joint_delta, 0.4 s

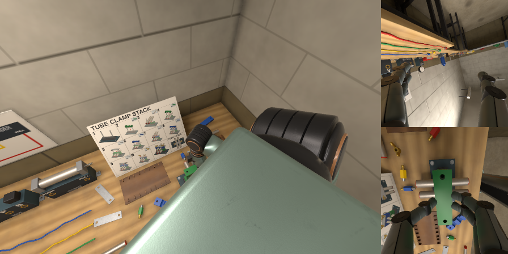R joints -27 17 131 17 -104 -148, 264 -275 143, -2 1 -100, -94 34 2, 26, tips 0 -23 144, 12 20 146, -12 20 146. L joints -42 21 104 -74 -51 5, 302 502 133, 63 72 -29, -65 69 30, 126, tips 0 75 145, 12 -74 147, -12 -74 147. Torso joints 932. Base. Head -47 54. Camera 100 -53 824, 40 -43 -81, -73 -68 0

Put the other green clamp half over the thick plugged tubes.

R492459432455569453485t500522491i500484494m500482494
